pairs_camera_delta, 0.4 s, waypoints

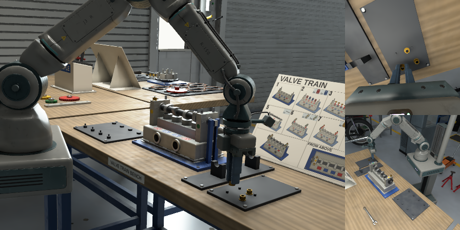R 152 158 1078, -4 98 21, 38 21 -90, 12. Base. Camera 1244, 4 -98 -21

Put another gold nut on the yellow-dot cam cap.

position x=-23 y=-87 z=+51 rotation rx=+1.4 ry=-26.1 rz=-5.6 grip=-11 | base forward=+0 left=+0 turn_left=+0.0
